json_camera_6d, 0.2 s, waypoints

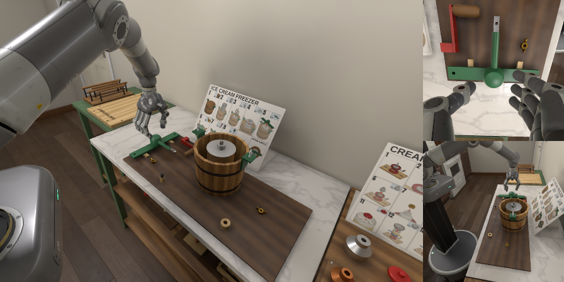R -270 -61 968, -4 83 56, -66 40 -64, 70, tips 0 -47 176, 30 46 178, 0 45 178, -30 45 178. Base. Camera 627, 4 -82 -56
{"arm": {"position": [-0.270, -0.061, 0.968], "rotation": [0.751, 0.393, -0.530, -0.659, 0.397, -0.639], "gripper": 0.070, "thumb": [0.000, -0.047, 0.176], "index": [0.030, 0.046, 0.178], "middle": [0.000, 0.045, 0.178], "ring": [-0.030, 0.045, 0.178]}, "base": [0.000, 0.000, 0.000]}

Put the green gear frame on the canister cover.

{"arm": {"position": [-0.269, -0.061, 0.968], "rotation": [0.751, 0.396, -0.529, -0.659, 0.398, -0.638], "gripper": 0.070, "thumb": [0.000, -0.047, 0.176], "index": [0.030, 0.045, 0.179], "middle": [0.000, 0.046, 0.178], "ring": [-0.030, 0.045, 0.178]}, "base": [0.000, 0.000, 0.000]}
